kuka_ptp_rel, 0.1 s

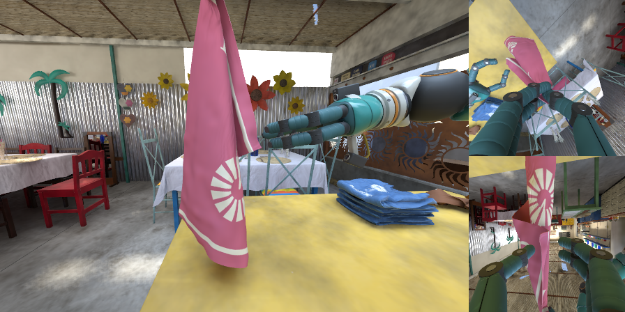R joints 62 68 -52 104 -29 41 16, 460 -66 1089, 6 97 -24, -100 6 0, 36, tips 0 -27 146, 12 26 147, -12 26 147. L joints 137 40 -79 78 101 -103 -65, 472 32 1317, 46 15 -88, 55 72 42, 0, tips 0 1 145, 12 -2 147, -12 -4 147. Torso joints 485. Base. Head 0 10. Camera 201 0 1098, 98 0 -17, 0 -100 0

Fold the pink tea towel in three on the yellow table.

R: PTP_REL {A1 0.71, A2 -1.43, A3 0.02, A4 -2.56, A5 0.30, A6 3.27, A7 -0.97}
R: GRIP(36.1)
